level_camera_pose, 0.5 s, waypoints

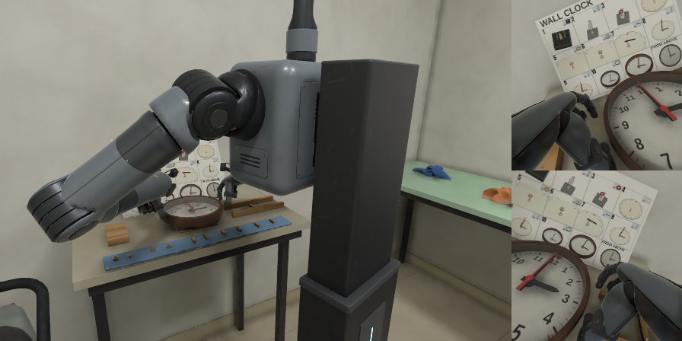R -110 437 1081, -24 97 -11, -35 2 94, 30, tips 24 14 108, 27 77 109, 6 44 75, -13 41 66. L -325 435 958, 22 96 15, 63 -2 -77, 30, tips 24 -14 109, 27 -77 109, 6 -43 74, -13 -40 67. Base. Camera 483, 0 27 96, 100 -1 0
R472609520476597489465502594030t500500500i500500500m500500500r500500500 L419609489522596515563498423030t500500500i500500500m500500500r500500500 B500500500

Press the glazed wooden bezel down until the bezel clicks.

R468603518477597489465502594029t494501500 L423603492522596515563498423029t494499499
